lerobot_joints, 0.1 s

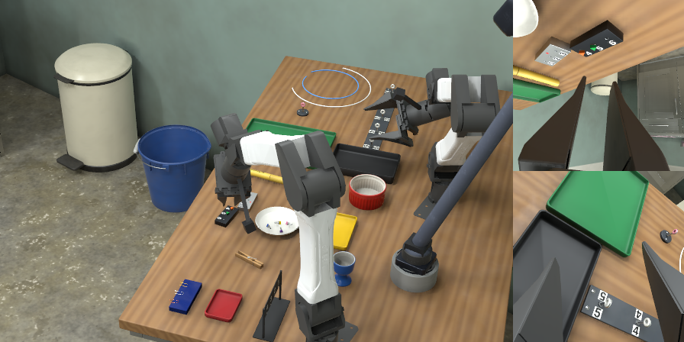R joints -56 -36 157 33 33 76, 284 -334 123, 83 27 -49, 55 -57 61, 75. L joints 28 8 109 26 82 -17, 420 95 86, 46 -40 -79, 72 69 7, 23. Camera -466 1354 1268, 44 -68 -58, -84 -55 1
{"right_j1.pos": -55.6, "right_j2.pos": -36.2, "right_j3.pos": 156.7, "right_j4.pos": 33.1, "right_j5.pos": 33.1, "right_j6.pos": 76.3, "right_grip.pos": 100, "left_j1.pos": 28.1, "left_j2.pos": 7.9, "left_j3.pos": 109.4, "left_j4.pos": 26.1, "left_j5.pos": 82.0, "left_j6.pos": -16.8, "left_grip.pos": 31}

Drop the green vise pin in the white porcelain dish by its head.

{"right_j1.pos": -55.6, "right_j2.pos": -36.2, "right_j3.pos": 156.7, "right_j4.pos": 33.1, "right_j5.pos": 33.1, "right_j6.pos": 76.3, "right_grip.pos": 100, "left_j1.pos": 28.3, "left_j2.pos": 12.3, "left_j3.pos": 106.7, "left_j4.pos": 25.9, "left_j5.pos": 80.8, "left_j6.pos": -16.9, "left_grip.pos": 31}
